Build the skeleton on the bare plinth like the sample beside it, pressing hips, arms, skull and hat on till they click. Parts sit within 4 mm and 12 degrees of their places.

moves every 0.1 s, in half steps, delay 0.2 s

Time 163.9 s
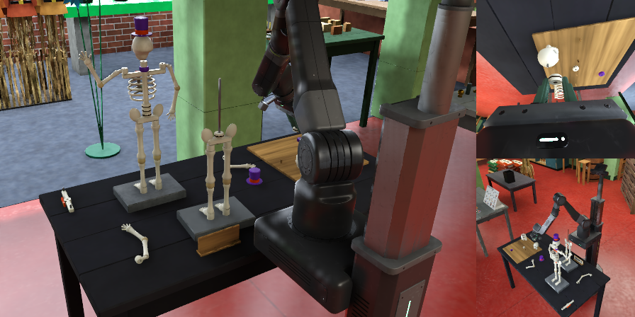C526 R549655631538590521450501587025e532534562

R438426440503498503500
R438426440504498504500
R440426442506496503500
R441426440504496501500
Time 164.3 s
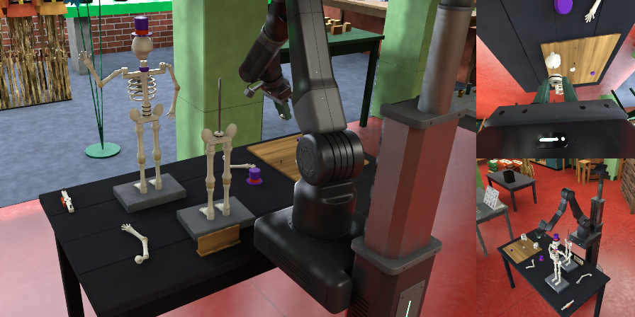C526 R536639619535590525448497585025e530523543

R440426442503496503500
R440426442503498503500
R440426442504498504500
R440426442506496503500
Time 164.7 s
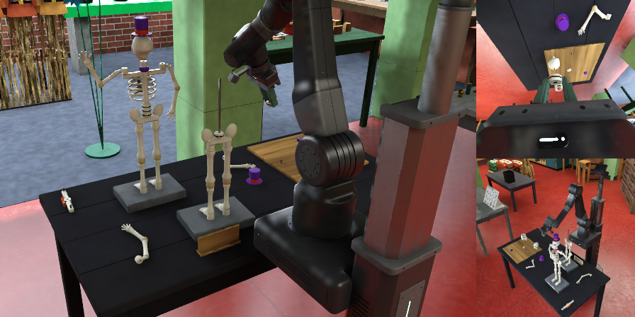C526 R523623606533590529445493583025e531515525

R441426440504496501500
R442426439503496500500
R442428436503496500500
R442432433504496499500
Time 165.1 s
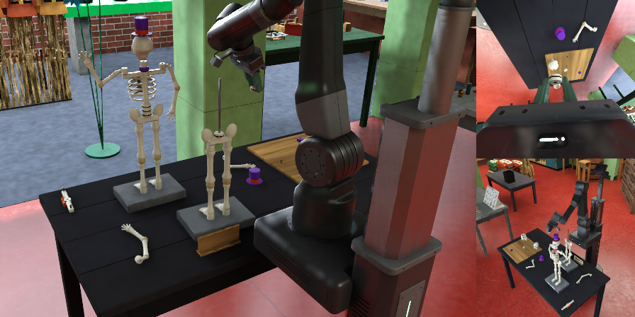C526 R510608593531589534443489581025e537511510

R447436429504494496500
R450438426503492492500
R454444419501492487500
R458450412500492483500
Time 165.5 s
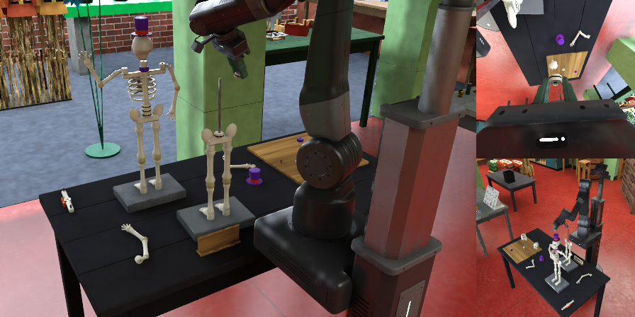C526 R500595581531588537440487579025e543509500

R464456409499490482500
R468464414499490482500
R476484433500492483500
R483504455499496487500
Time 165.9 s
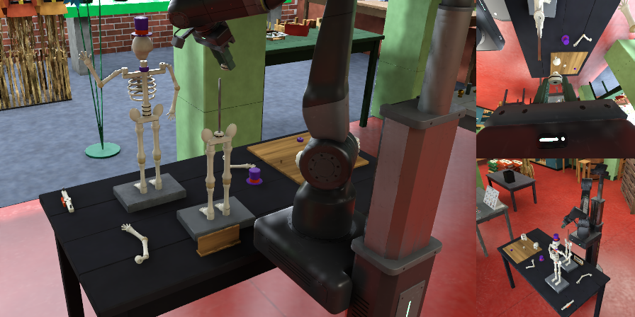C526 R490583560538583541433495574025e545509496

R492508477
hold
R503500500500500500500
hold
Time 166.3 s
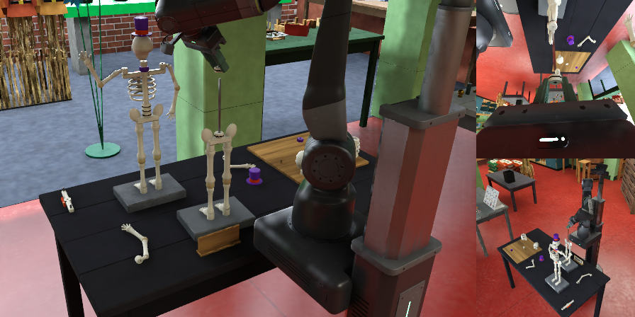C526 R487583551543580542431500572025e543509496

R501502501
R500510503
R501520504
R501524501
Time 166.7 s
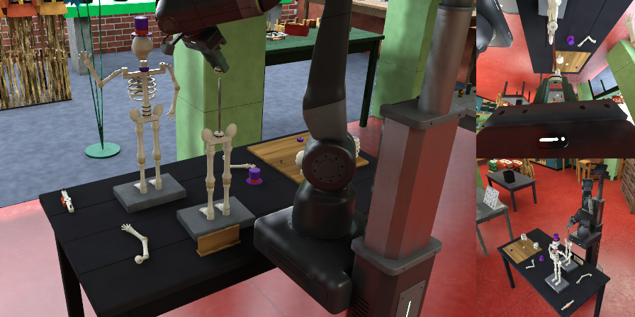C526 R487583551543580542431500572025e543509496

R501524501500498500500
R501526501
R501536501
R500556500
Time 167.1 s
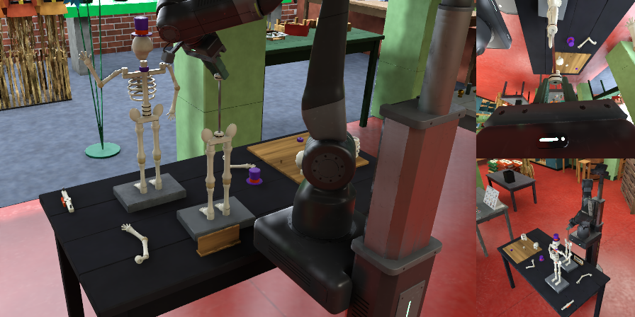C526 R487589552543580542430500571025e541509496

R500574500
R501584501
R503586500
R503586500
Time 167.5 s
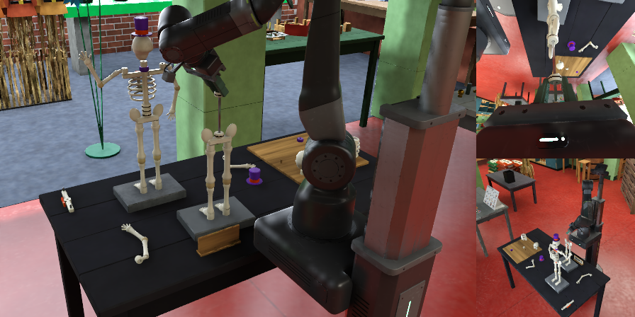C526 R487602552543580542430500571025e536510497

R501584501
R500570500
R500554500
R503530500
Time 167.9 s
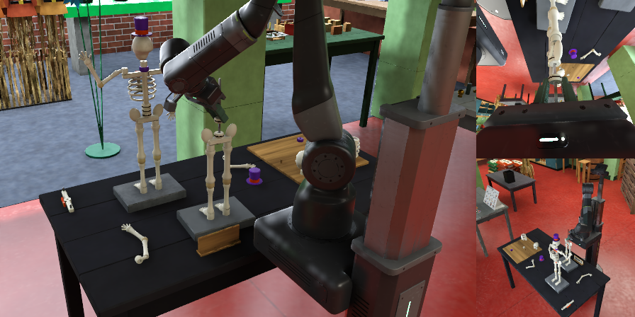C526 R487620552544580542430500571025e525512500

hold
hold
hold
hold
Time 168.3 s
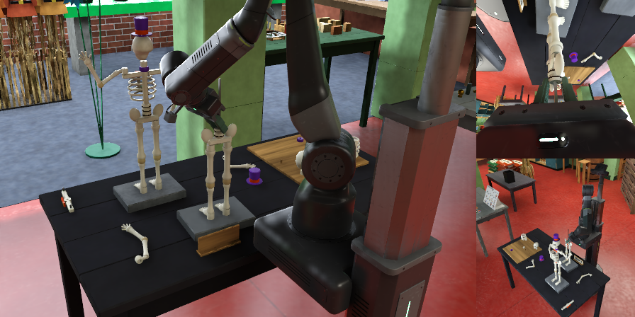C526 R487625552543580542430500571025e520513501

hold
R501500501
R503500503
hold
hold
R503500503500500500516
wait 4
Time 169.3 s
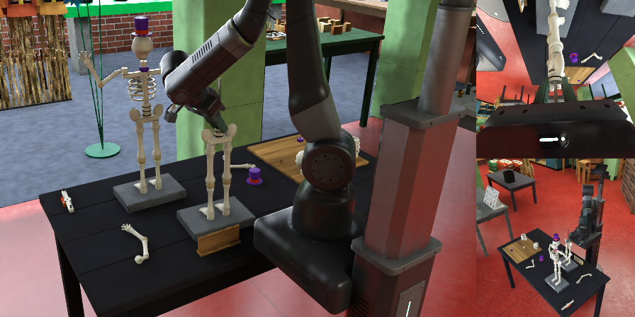C526 R487625552543580542430500571031e520513501

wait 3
R487474487
R472444474501500501500
R458424471500496508500
R451416476499494513500
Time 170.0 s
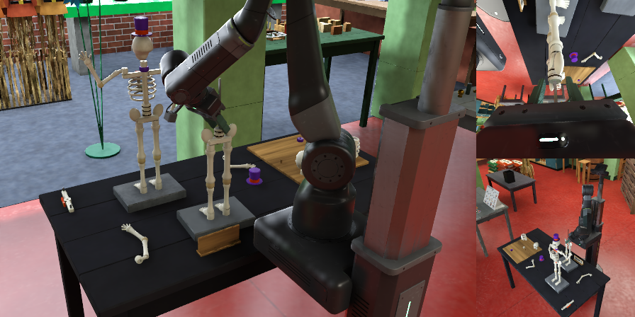C526 R486624551543580542430500571041e521513500

R448408478497492517500
R448404481498492518500
R446402486498492518500
R449406494498490518500
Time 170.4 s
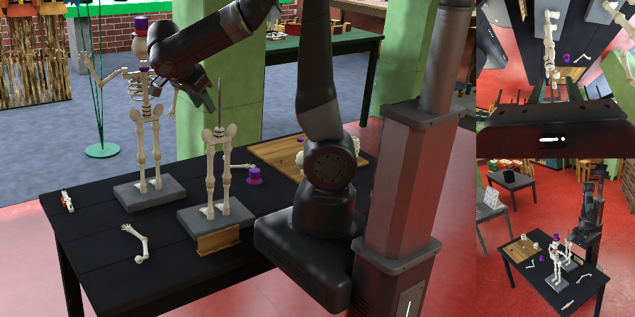C526 R476606546534583543427495569041e531511497

R463422525499486513500
R483444559497484506500
R508482585497486497500
R529518595497488491500
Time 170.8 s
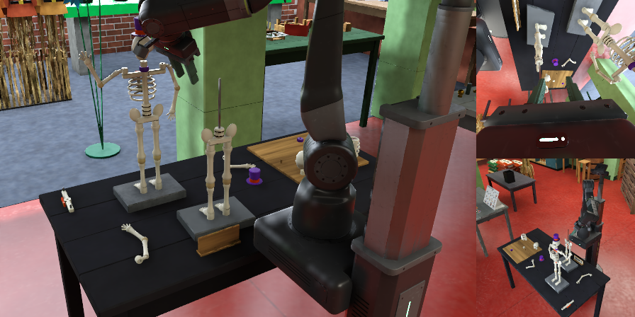C526 R465586545520587544423486563041e538509496

R543540595499490487500
R547548594499492484503
R549552592499492484500
R548552591499492484500
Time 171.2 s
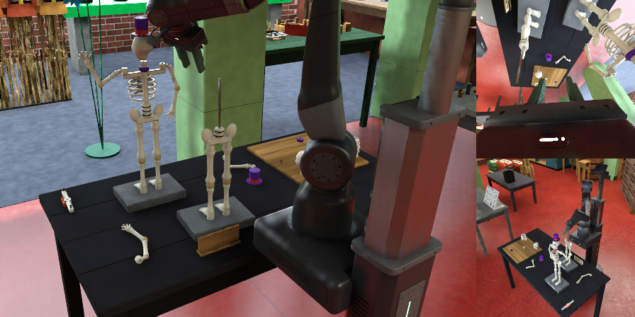C526 R469587564521588544417492556041e536510499

R549552589499492484500
R549552589499494484500
R549550589499494484500
R548550591499492484500
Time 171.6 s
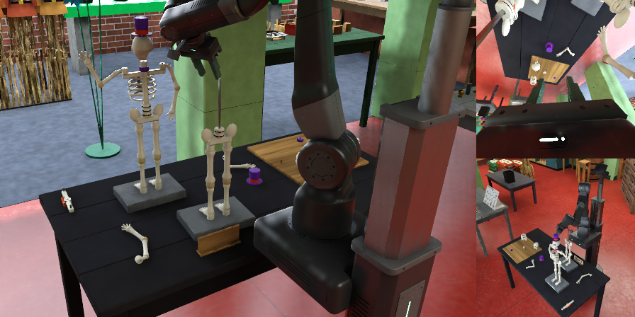C526 R479598584528586544414502551044e529512507

R549550589496492484500
R549552589496492484500
R549552589497494486500
R548550588497494486500
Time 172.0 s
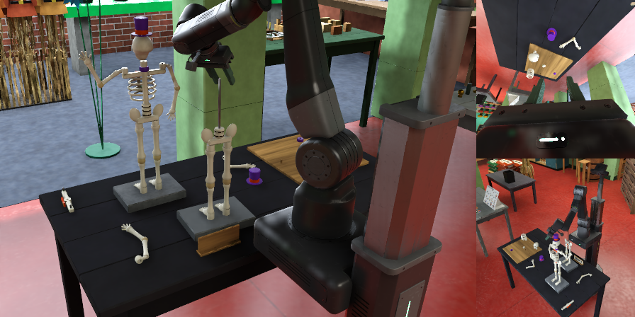C526 R488607601534583543412512547044e521516518

R548550588496492484500
R549550589497492483500
R552552587499496487500
R555554581499498490500
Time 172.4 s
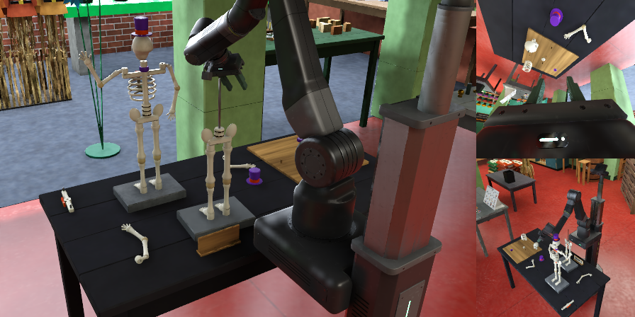C526 R499619623542580542412524541044e516523534

R559558574500500492500
R563560570501502493500
R567562563504506499500
R572564556506508503503
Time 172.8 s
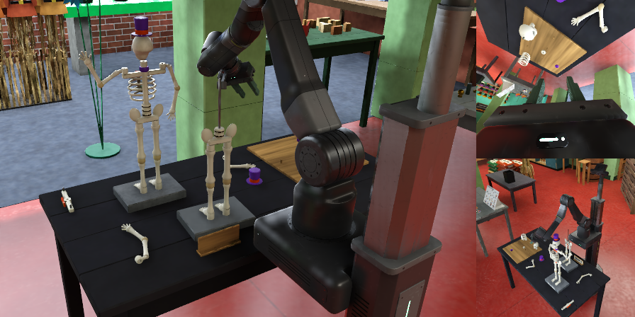C526 R509629639547577542414532539044e514532550

R575566547507512504500
R578568541508514506500
R579568534510518510500
R582568529511520514500
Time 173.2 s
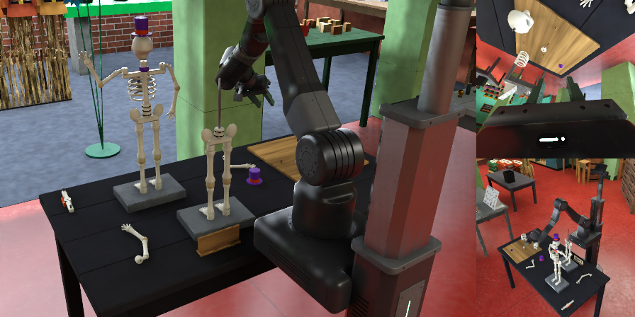C526 R525645653550576541416531546047e517541563

R583568525511520514500
R583568525513520513500
R583566525513520513500
R583566525513520513500
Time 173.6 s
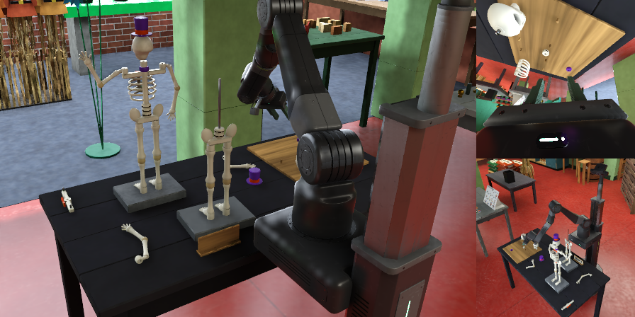C526 R543660661549578539422520559047e525549575

R579564523511520514500
R573562520510520513500
R559548517508516509500
R545534512507512507500
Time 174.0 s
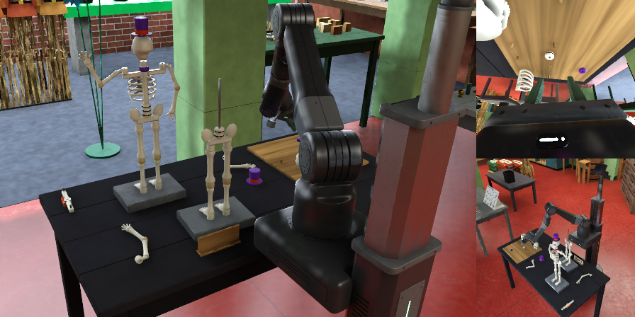C526 R558673666548579539429509570047e535559585

R523516506
hold
hold
hold
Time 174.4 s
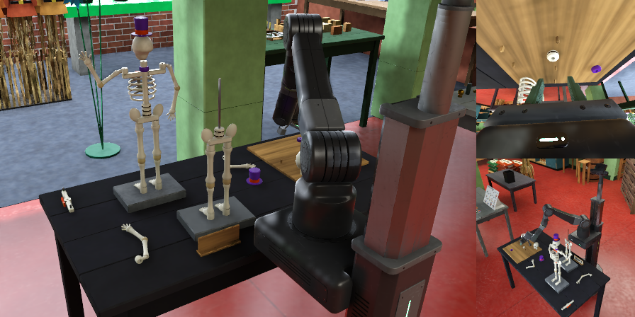C526 R570683670547580538437500578047e542566589

R500498497
hold
R500510497
R499532496
R497548494
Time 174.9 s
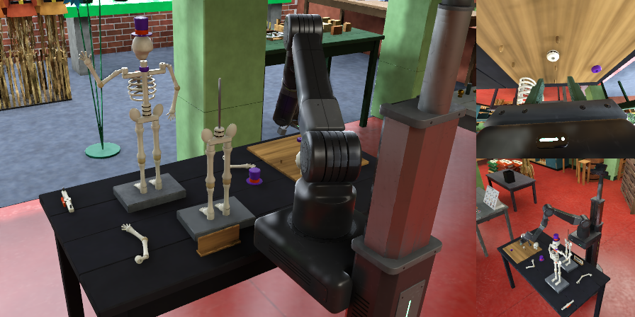C526 R570683670547580538437500578047e542566589

R497550494
R499544496
R500536497
R500526497
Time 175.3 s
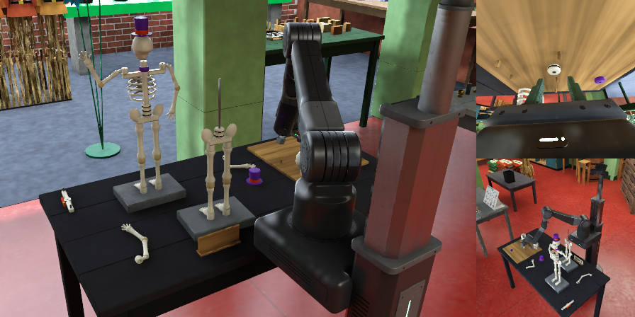C526 R570693669547580538437500578047e542572592

hold
hold
hold
R500498497500502500460
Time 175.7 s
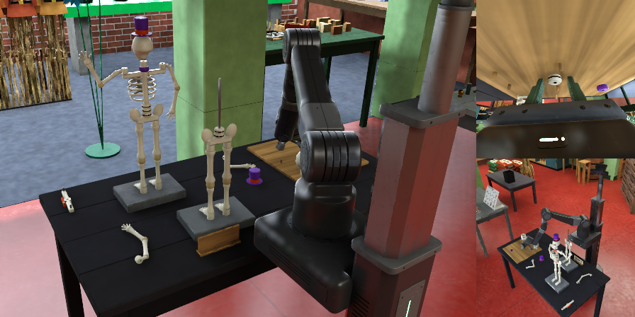C526 R570698669547580538437500578047e542577594

R500498497500502500460
R499498499500500500460
hold
R500498497500500500463
hold
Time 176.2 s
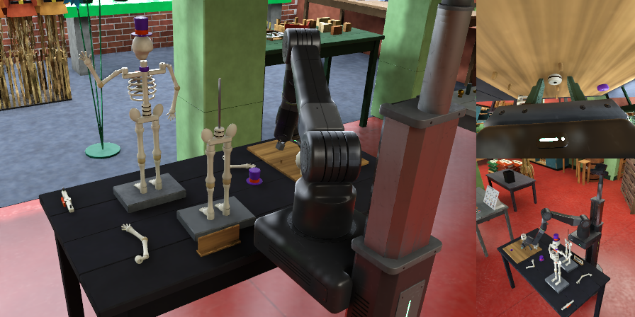C526 R570698669547580537438500578036e542577594

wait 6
R499498496
hold
hold
hold
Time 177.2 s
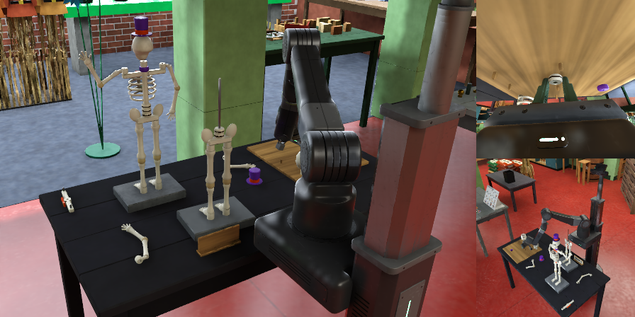C526 R570698669547580537438500578026e542577594

R494470494501500501500
R490440490501500504500
R476420476501502513500
R461416463501504518500
R451414453503504517500
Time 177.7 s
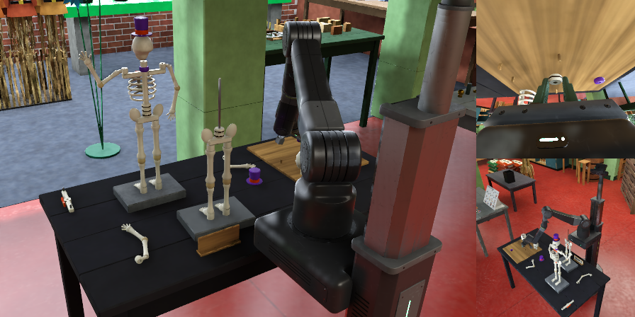C526 R568690668545581538438498578026e542571592

R449416446503504514500
R447418440501504510500
R447420437501504504500
R445422436
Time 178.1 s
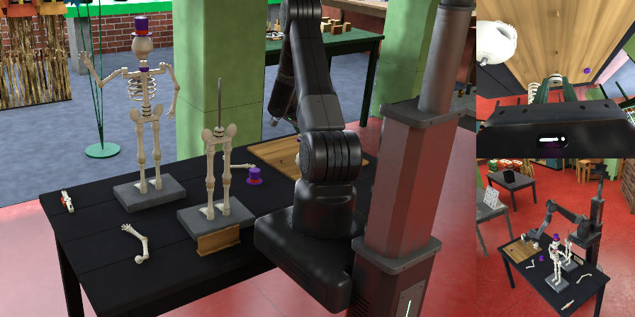C526 R558672658536585539441489580026e538553581

R445424436501502499500
R444426435501502496500
R445428433503502494500
R445428433503502494500
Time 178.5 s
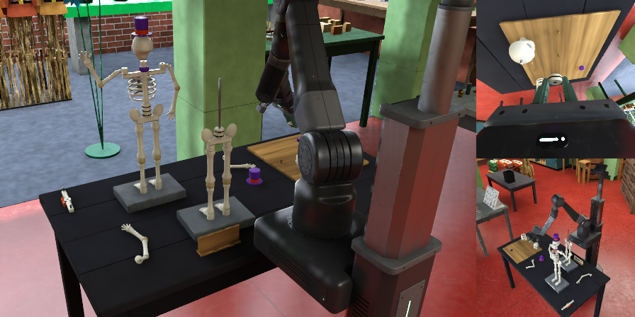C526 R546656644536585539442488580026e533538566

R445426433503502494500
R445426433501502493500
R445428433501502493500
R445428433501502493500
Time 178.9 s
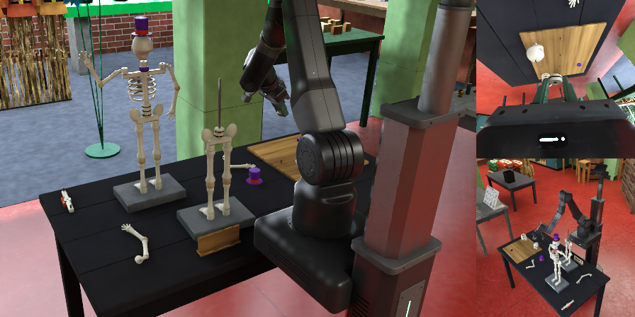C526 R535640630540582541442488581026e528526549

R445426433503502494500
R445426433503502494500
R445426433501502493500
R445428433501502493500
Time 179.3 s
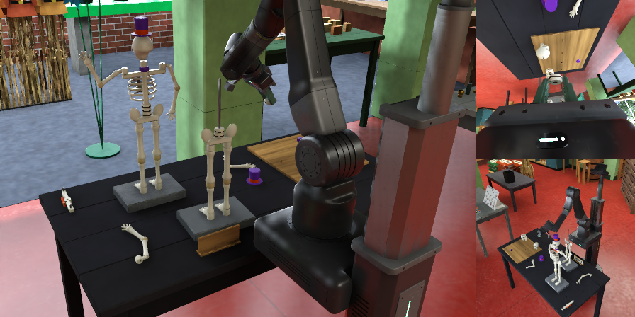C526 R523625616545579542443489581026e526519532

R447430432500500494500
R448432430500500494500
R450432426
R450436423499498496500
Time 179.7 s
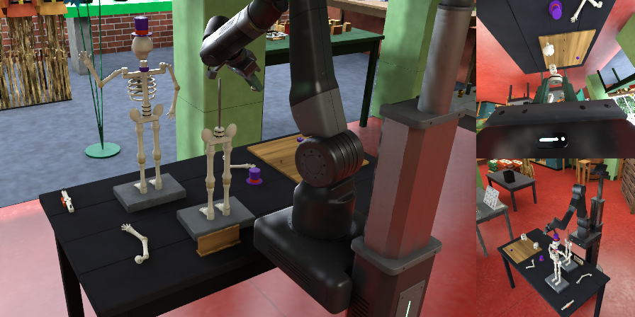C526 R511610601548577542443491581026e528514518

R451440419497494497500
R452444415496494499500
R457446411494492500500
R460450408493490499500
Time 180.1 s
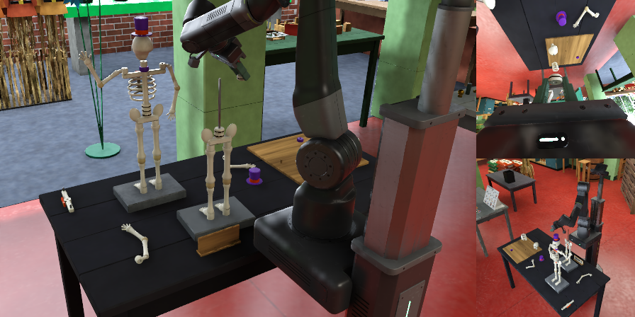C526 R500596584549576543440493580026e532511507

R462454405492490500500
R462458408492490500500
R465464414492490500500
R472482432493492501500
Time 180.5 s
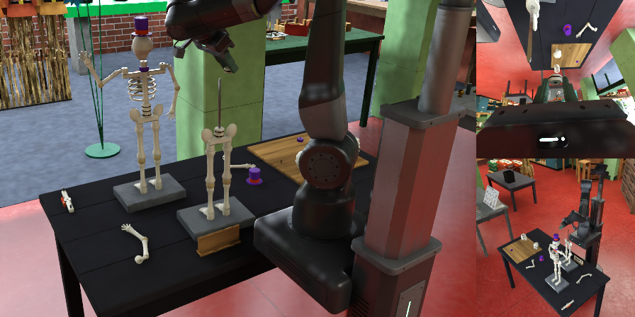C526 R492586564546578543434497575026e539509499

R482500453496494501500
R490506479
hold
hold
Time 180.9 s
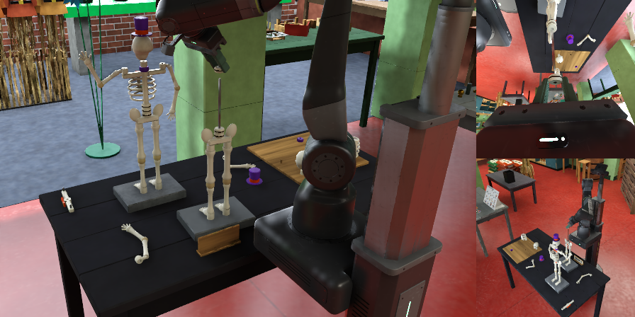C526 R487583551543579543430500572026e543509496

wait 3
R501500501
R503500503
R503500503
hold
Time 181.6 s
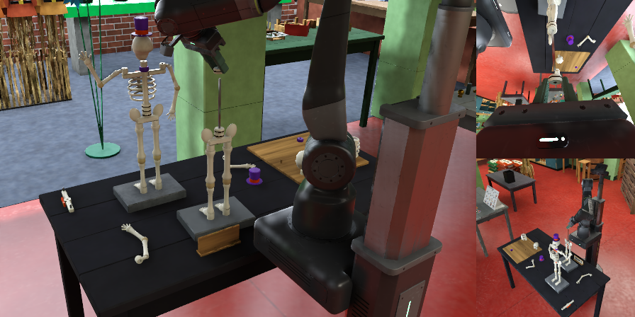C526 R486584551543580542430500572026e542509496

hold
R503512500499500501500
R504522501
R504524501
R501526501
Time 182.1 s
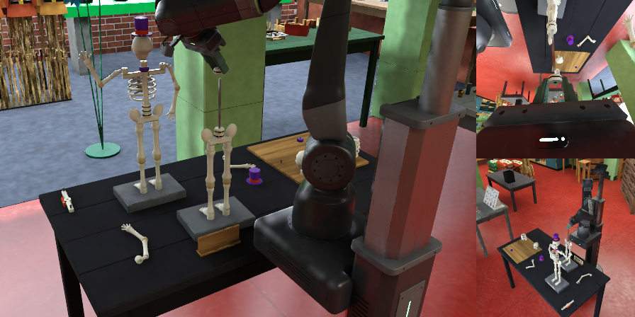C526 R487585552543580542430500572026e542509496

R500542500
R500558500
R500574500
R500586500
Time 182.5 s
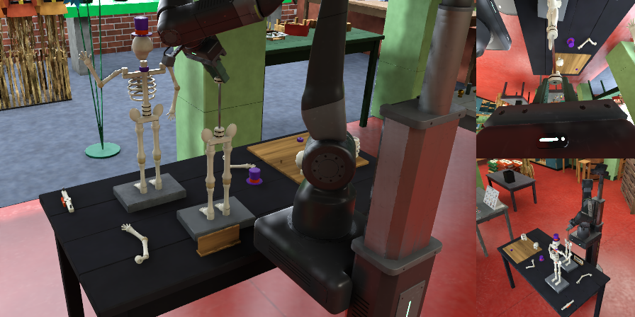C526 R487590552543580542430500572026e540509497

R500592500
R501590499
R501576499
R501558499
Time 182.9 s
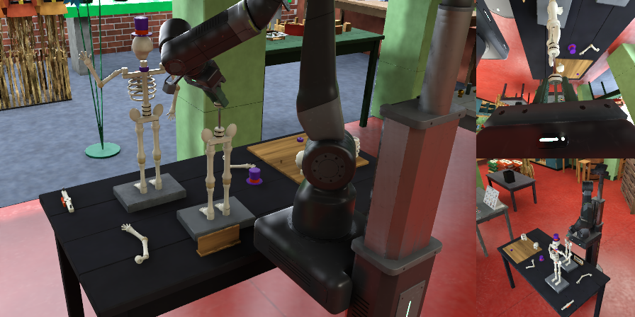C526 R487607552543580542430500572026e531511498

R501532499
hold
hold
hold
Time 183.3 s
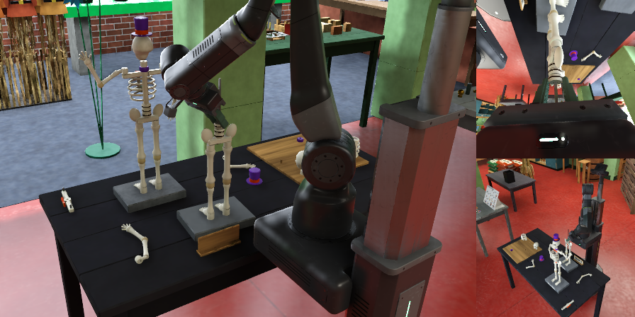C526 R487622552543580542430500572026e523513500

R501498499499500499514
hold
hold
hold
hold
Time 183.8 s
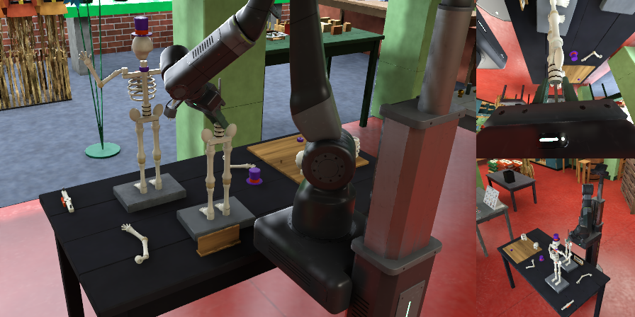C526 R487622552543580542430501572037e522513500

R501500501
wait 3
R489474483
R476454462501498501500
R479464433503492506500
R492488412504484507500
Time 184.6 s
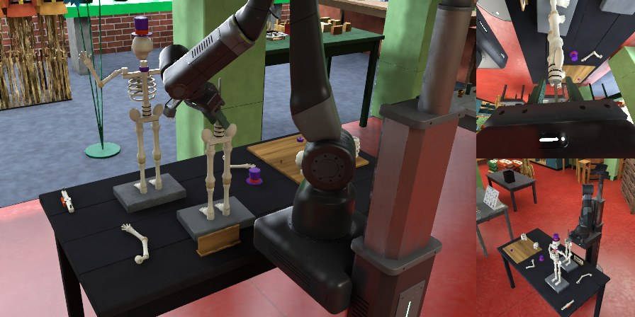C526 R486620550543580541430501572040e523512500

R512508407504480507500
R532520421503480509500
R560532472496484507500
R580538525489488506500
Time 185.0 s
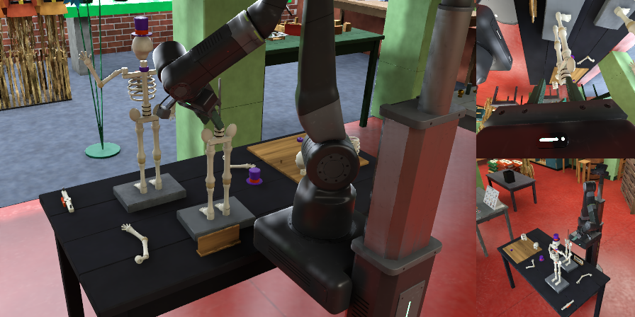C526 R483616533535580548423495564040e532510494

R587538557486494506500
R584536566486496503500
R579534568487498501500
R577532570487498501497
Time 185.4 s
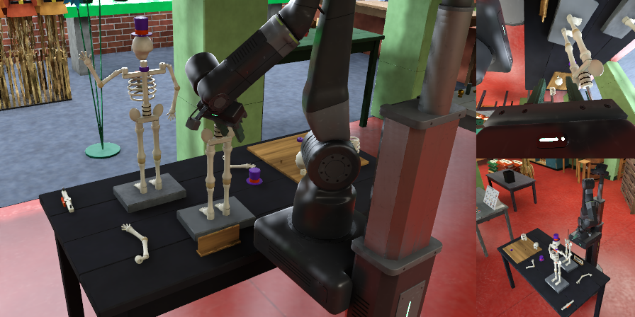C526 R498624535527584546418495557040e544509494

R577532570489498503500
R579532571489498503500
R577532573487498501500
R576532571487498501500
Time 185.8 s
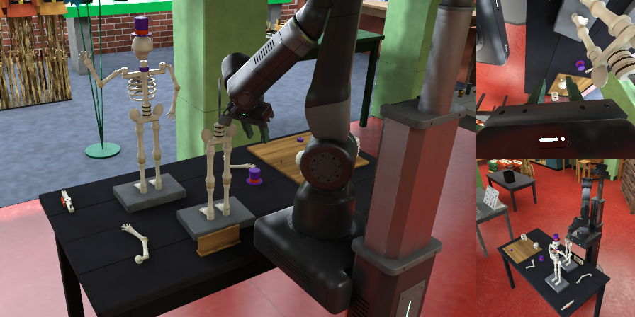C526 R515631549525589538417499556040e549509495

R576532571490496501500
R579532571490496501500
R579532571487498501500
R577532573487498501500
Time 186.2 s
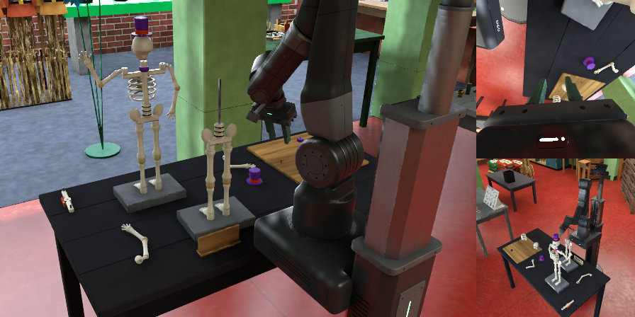C526 R529637563523592531416503555037e544509502

R577532573489498500500
R579532571489498500497
R579532571489498503500
R579532571489498503500
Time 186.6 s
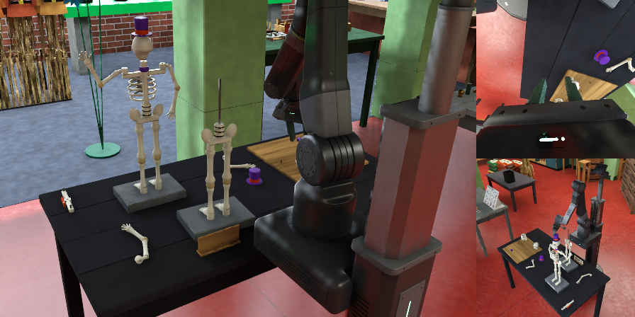C526 R548645580521596521415507552037e541512519

R577532573487498501500
R577532573487498501500
R576532574490500501500
R573530574491502503500
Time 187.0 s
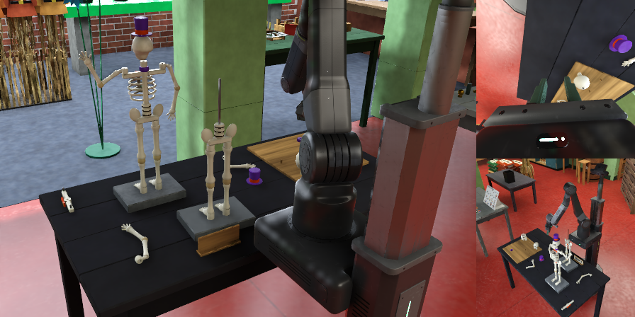C526 R564652595518598513414509550034e545518538

R570528577493506504500
R567526580493510504500
R563524581494512506500
R560522584496516507500
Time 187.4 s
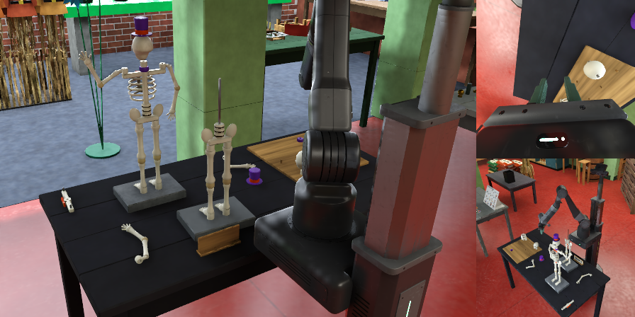C526 R580659611515599505415510551034e553527555

R559520585499520507500
R556520588500524506500
R553518591500526506500
R549516592500530508500
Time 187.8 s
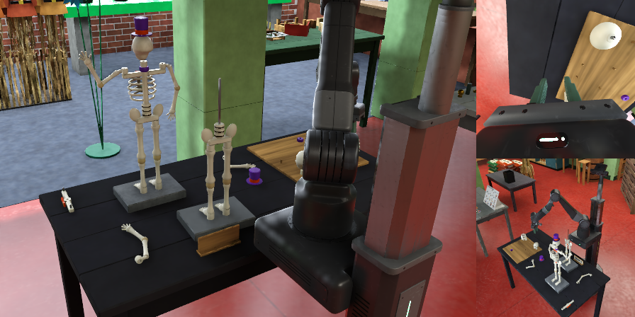C526 R593664629510599500421508560034e562540569

R548514591501530507500
R543514584501528507500
R535512570503524506500
R525506551501518504500
